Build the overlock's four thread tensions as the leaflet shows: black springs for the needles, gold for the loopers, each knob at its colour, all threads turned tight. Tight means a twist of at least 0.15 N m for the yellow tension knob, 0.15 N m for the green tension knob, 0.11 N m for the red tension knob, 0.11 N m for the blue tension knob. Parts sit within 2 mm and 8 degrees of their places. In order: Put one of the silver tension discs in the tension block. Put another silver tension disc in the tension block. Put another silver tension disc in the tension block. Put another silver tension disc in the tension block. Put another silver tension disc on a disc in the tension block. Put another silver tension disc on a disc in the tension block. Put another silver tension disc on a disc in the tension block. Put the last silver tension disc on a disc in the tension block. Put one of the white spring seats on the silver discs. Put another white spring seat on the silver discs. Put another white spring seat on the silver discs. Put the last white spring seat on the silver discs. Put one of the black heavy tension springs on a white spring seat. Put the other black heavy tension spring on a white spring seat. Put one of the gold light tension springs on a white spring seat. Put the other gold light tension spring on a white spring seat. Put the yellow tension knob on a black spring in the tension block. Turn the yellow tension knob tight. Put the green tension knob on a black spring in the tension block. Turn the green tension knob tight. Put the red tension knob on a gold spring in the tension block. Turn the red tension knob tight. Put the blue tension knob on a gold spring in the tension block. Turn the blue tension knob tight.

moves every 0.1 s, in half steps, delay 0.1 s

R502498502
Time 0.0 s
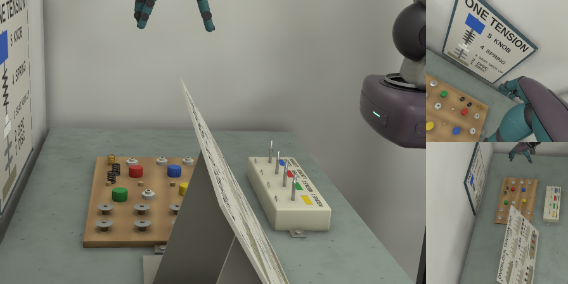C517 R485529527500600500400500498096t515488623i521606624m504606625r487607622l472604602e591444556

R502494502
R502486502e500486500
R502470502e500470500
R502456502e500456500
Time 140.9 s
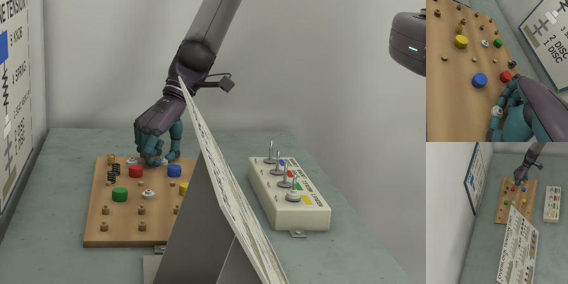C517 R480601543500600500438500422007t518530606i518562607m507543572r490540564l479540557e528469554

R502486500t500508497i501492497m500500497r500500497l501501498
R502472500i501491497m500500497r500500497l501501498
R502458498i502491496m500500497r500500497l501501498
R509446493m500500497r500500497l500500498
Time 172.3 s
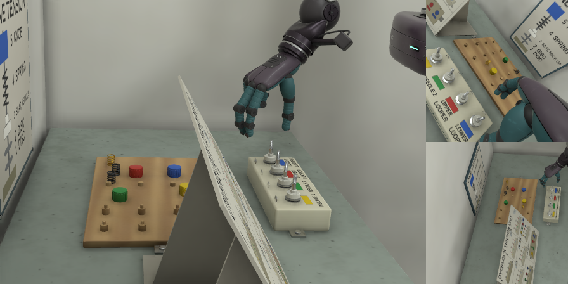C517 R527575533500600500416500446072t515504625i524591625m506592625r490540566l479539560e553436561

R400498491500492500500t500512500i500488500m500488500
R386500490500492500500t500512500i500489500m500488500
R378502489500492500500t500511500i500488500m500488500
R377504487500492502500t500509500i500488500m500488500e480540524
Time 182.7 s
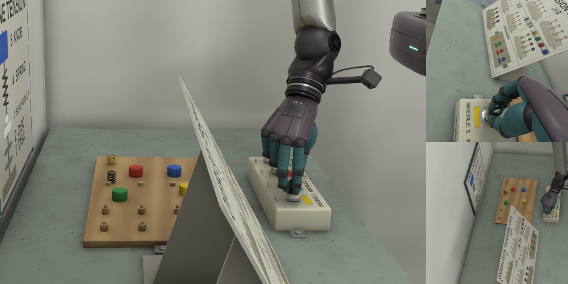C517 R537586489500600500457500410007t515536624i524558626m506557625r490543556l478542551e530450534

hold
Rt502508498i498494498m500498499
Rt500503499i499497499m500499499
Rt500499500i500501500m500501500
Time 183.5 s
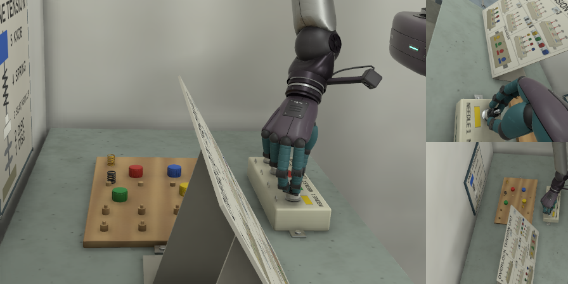C517 R537586489500600500457500410018t515530625i524564626m506563625r490543556l478542551e530450533

Rt500498500r500498504l501499504
Rr500497504l501499506
R502490502r500498504
R502478502l501499503
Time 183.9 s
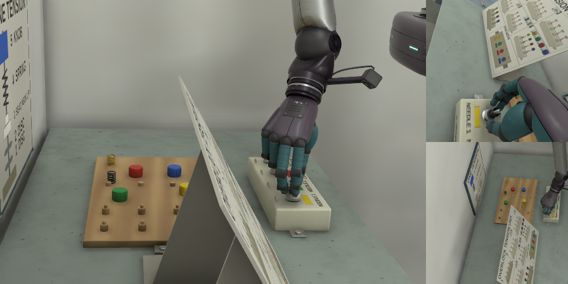C517 R537585489500600500457500410023t515528625i524566626m506566626r490539562l479540558e530449534

R502462500r500500502l500500502
R500452502500502500500r500500502l500500501
R479456508500510500500
R454466518500520500500r500501501
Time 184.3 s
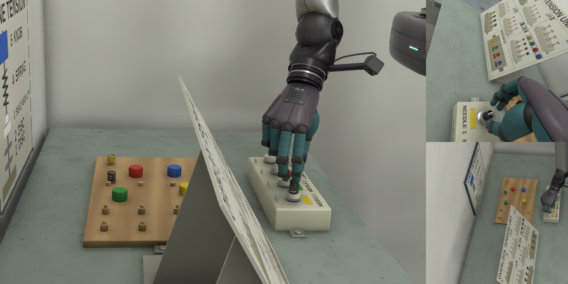C517 R536578489500600500456500410023t515528625i524566626m506566626r490539565l479539559e536441535

R425480528500530500500r500501501
R407488536500538500500
R396496539500544500500
R394498541500546502500
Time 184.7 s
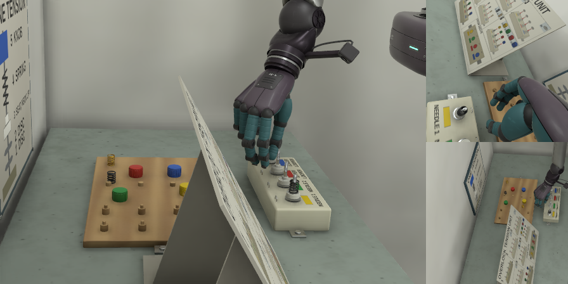C517 R521576495501600500437501422023t515528625i524566626m506566626r490540566l479539559e539439539

R394502541500546502500
R394504541500546502500
R392506539500546500500
R392508539500546500500
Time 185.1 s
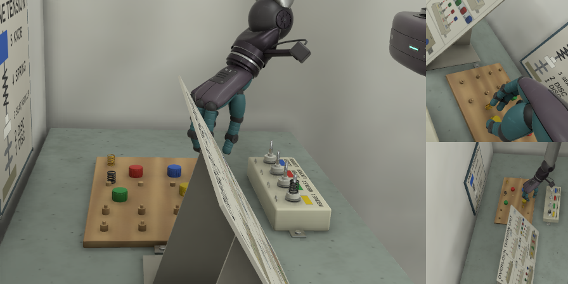C517 R504576501500600500420500440023t515528625i524566626m506566626r490540566l479539559e538440538

R394510539500546502500
R394512539502548502500
R396516539502548502500
R394518539502546500500
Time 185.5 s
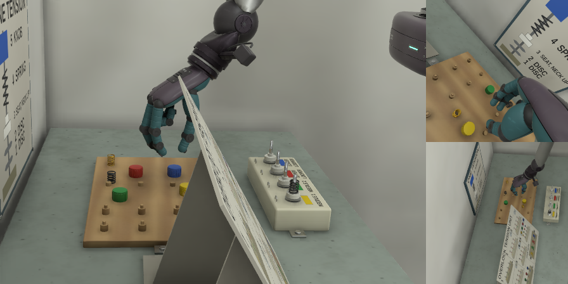C517 R482579508500600500405500469023t515528625i524566626m506566626r490540566l479539559e533444531

R396524539500546500500
R400528538500546502500
R419534529502540502500
R444536521502532502500i500499500
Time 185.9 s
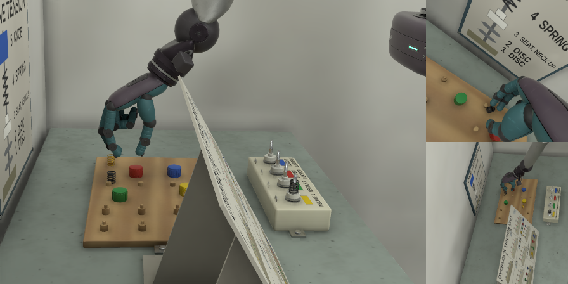C517 R464584515501600499400501497023t515528625i524566626m506566626r490540566l479539559e528452521

R471530512502520502500
R489518507502510502500
R500508504
hold
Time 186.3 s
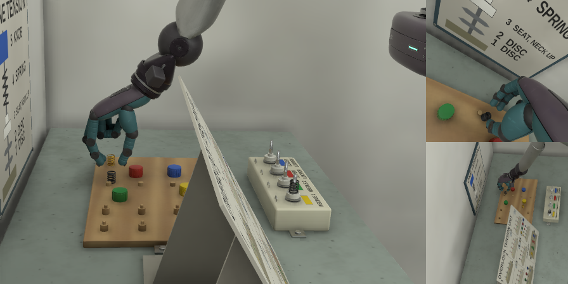C517 R460588516500600500400500506022t515528625i524565626m506566626r490540566l479539559e525457515

hold
hold
hold
R502512502
R504526502
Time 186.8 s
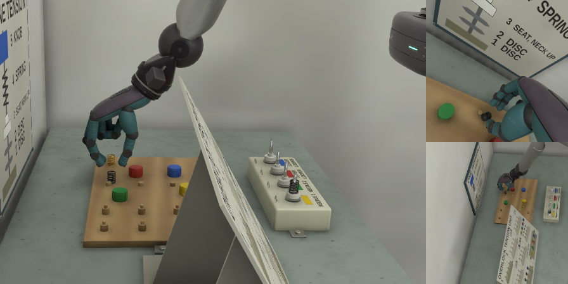C517 R460589516500600500400500506022t515528625i524565626m506566626r490540566l479539559e525458515

R504534502
R502532502
R502524502
R502516502
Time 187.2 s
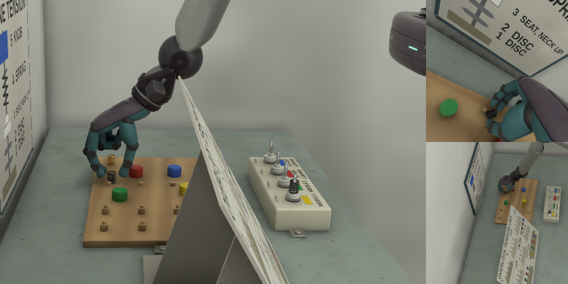C517 R460595516500600500400500506022t515528625i524565626m506566626r490540566l479539559e523463515

hold
R502502500
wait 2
Rt500506500i500494500m501494500
hold
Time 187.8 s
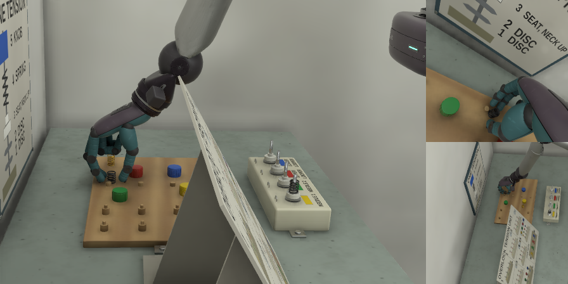C517 R460596516500600500400500506022t515528625i524565626m506566626r490540566l479539559e523464515

Rt500505500i500494500m500494500
Rt500505500i500494500m500494500
Rt500503500i500493500m500494500
Rt500503499i499497499m500498499
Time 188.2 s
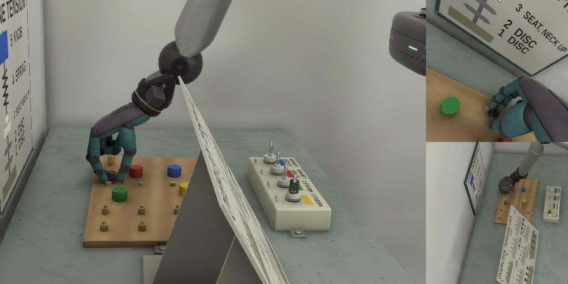C517 R460596516500600500400500506010t515533625i524558626m507558626r490540566l479539559e523463515

Rt501508498i499497498m499497498r500500499l500500499
Rt501511496i499496497m499497497r500500497l501500497
R502494502m500496498
R502486502t501510497i499493498m500495498r500500497l501500497
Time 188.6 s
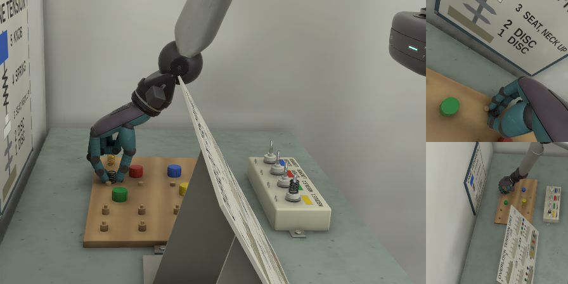C517 R460596516500600500400500506007t515535624i524558626m506557625r490540564l479539558e523463515

R502472502r500500497
R502458500i498492498r500500497l500500498
R510446499500496500500t501511497i498493498r500500497l500500498
R526438496500488500500r500500497l500501498
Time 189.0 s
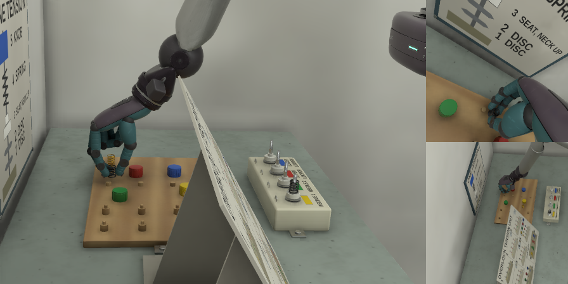C517 R460591516500600500400500506007t515535624i525557626m506556625r490540561l479539555e525458515

R555438493500476500500l500501498
R585444487500466500500r500501498l500501498
R608454483500460500500
R618464480498458498500
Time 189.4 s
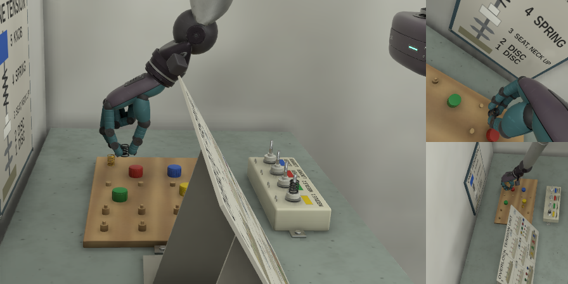C517 R470581515500600501400500491007t515535624i524557626m506557625r490540558l479541552e531446525

R622472478498456498500r499501499l500501499
R624480479498456498500
R626484479498456500500
R626488479498456500500i498492497r500502499
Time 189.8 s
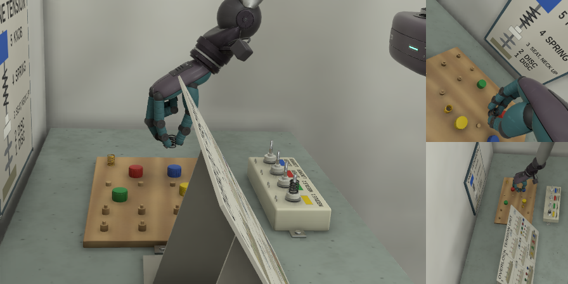C517 R492576511500600501406500465007t515535624i524557626m506557625r490541557l478542551e538439536

R626492479498456500500
R624494479498458500500
R626498479500458498500
R626502479500458498500
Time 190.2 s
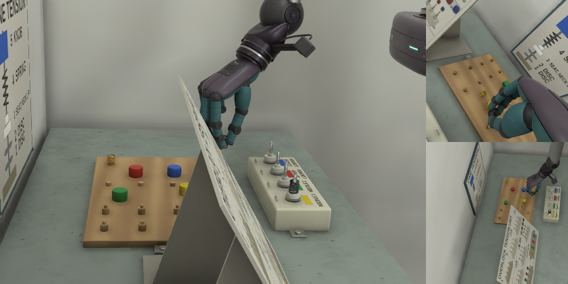C517 R511574508499600500417500444007t514535624i524557626m506557625r490543556l478542551e541437541

R614506480500460498500
R594508484498466500500
R563510489498476500500
R533510495
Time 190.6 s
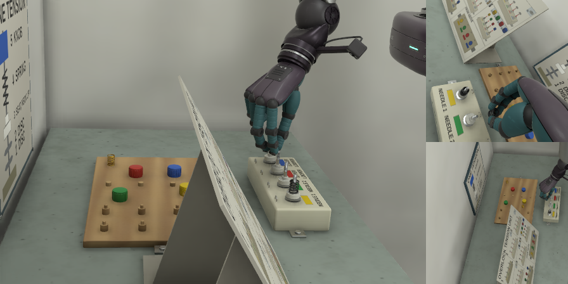C517 R533575504499600500435500424007t514535624i524557626m506557625r490543556l478542551e541438544

R512508499500494498500
hold
Rt503511497
hold
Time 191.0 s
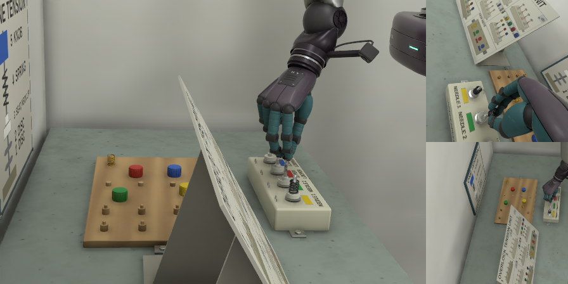C517 R536577504500600500438500421007t514535624i524557626m506557625r490543556l478542551e540439544

hold
R502500500
hold
R500502500
R500504500
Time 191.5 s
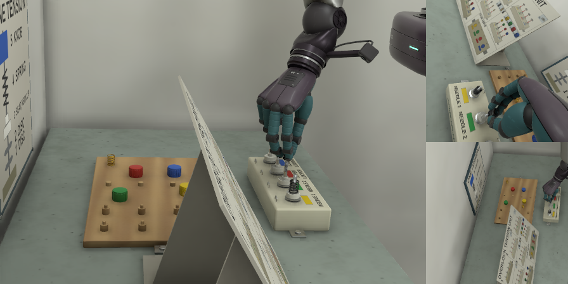C517 R536577504500600500438500421007t515535625i524557626m506556625r490543556l478542551e540440544

R502506500
R502506500
R502508500
R502510500
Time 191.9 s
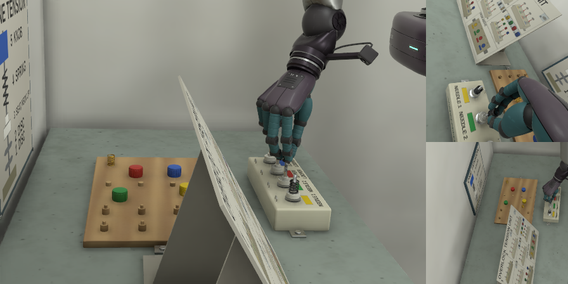C517 R535578504501600500438500421007t515535625i524557626m506556625r490543556l478542551e539441544

R502512500
R502512500
R502512502m500497499
R502512502
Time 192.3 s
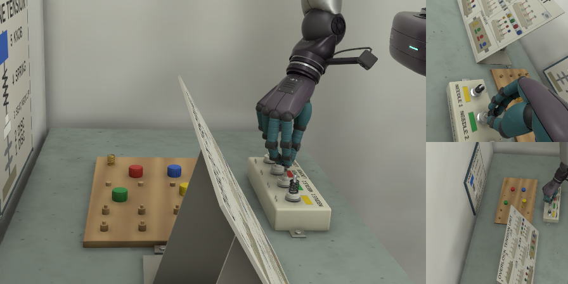C517 R535580504500600500438500421007t515535625i524557626m506556625r490543556l478542551e537444544

R502512500
R502512500500500502500
R500512500
R500514500
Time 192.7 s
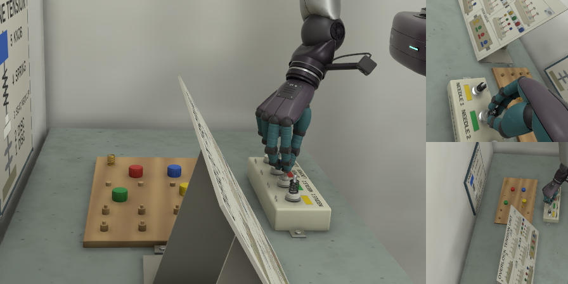C517 R535583504500600500438500421007t515535625i524557626m506557626r490543556l478542551e535446544

R500512500
R502506498
R504502498
R506500501
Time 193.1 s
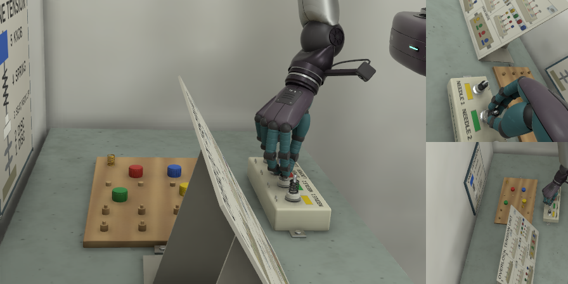C517 R535585504500600500438500421007t515535625i524557626m506557626r490543556l478542551e533448543

R506500505
R502500504
R500500504
R498500500t501512496
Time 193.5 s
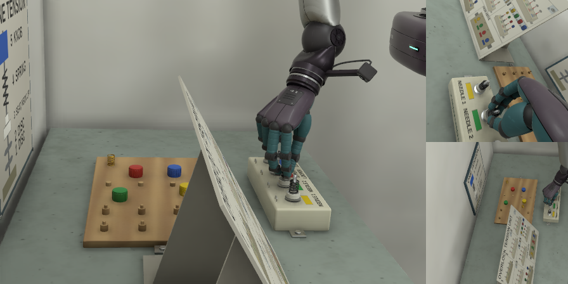C517 R536585504500600500438500421007t515535625i524557626m506557626r490543556l478542551e533449544

R500502500
R502504498t501509498i498494498m500498499
hold
R502502500r500500501l500500501
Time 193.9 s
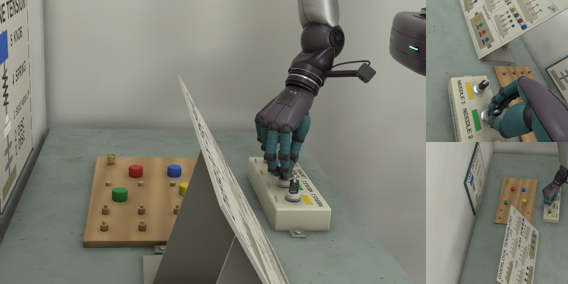C517 R535585504500600500438500421007t514535625i524557626m506557626r490543556l478542551e533449543

Rt502509497
hold
hold
Rt501505499i499496499m500498499
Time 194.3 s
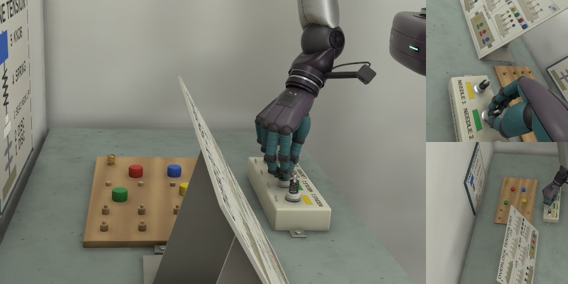C517 R535586504500600500438500421007t515535624i524557626m506557626r490543557l478542552e533449543

Rt500501500i500499500m500499500
Rt500498500i500502500m500502500
Rt500496500i500504500m500504500
Rt500492499i500509499m500510499r500499501l500499501
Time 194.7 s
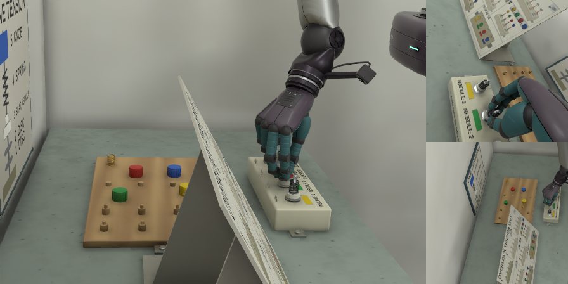C517 R535586504500600500438500421011t514533625i524559626m506558626r490543557l478542552e533449543

Rt500494500m500508500r500499502
Rt501497500i500504500m500504500r500497504l501498503
Rt501500500r500498507l501499503
R502494500i500499500l501498503
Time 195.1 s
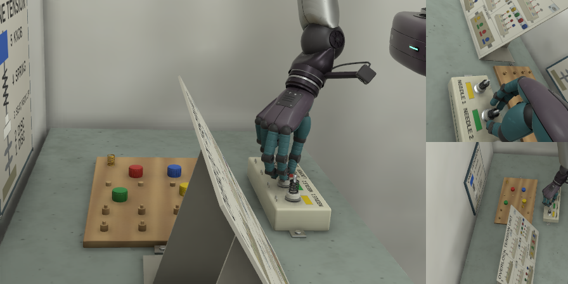C517 R535586504500600500438500421025t514526625i524567625m506567626r490541559l478540553e533449543

R502486500t500501500r500501503l501498503
R502472500r500500502l501499503
R504458502
R490454499500502500500r500500501
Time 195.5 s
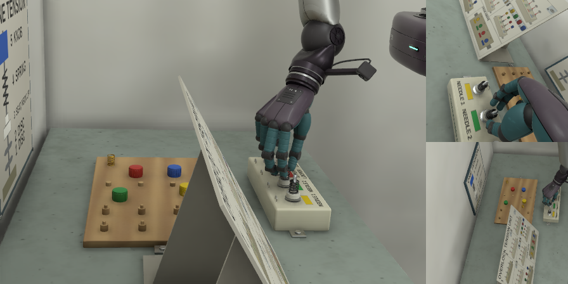C517 R535583504500600500438500421023t515527624i524566625m506566626r490540566l479538558e536445544

R464460493500506500500l500501501
R435474486500510500500
R407488484500516500500
R391502481500518500500
